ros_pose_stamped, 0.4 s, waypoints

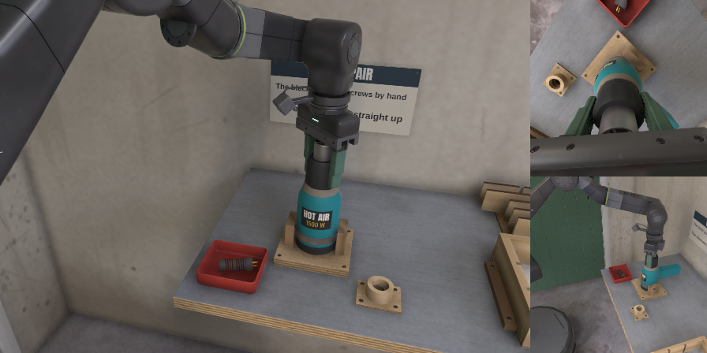R 549 -509 177, 0 0 -100, 90 44 0, 57. Camera -99 -324 539, 87 -11 -49, -12 -99 1
pose: {position: {x: 0.5490, y: -0.5091, z: 0.1766}, orientation: {x: 0.529, y: 0.848, z: 0.000, w: 0.000}}
gripper: {position: 0.0572}

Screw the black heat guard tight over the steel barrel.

pose: {position: {x: 0.5492, y: -0.5090, z: 0.1773}, orientation: {x: 0.864, y: 0.504, z: 0.000, w: 0.000}}
gripper: {position: 0.0462}
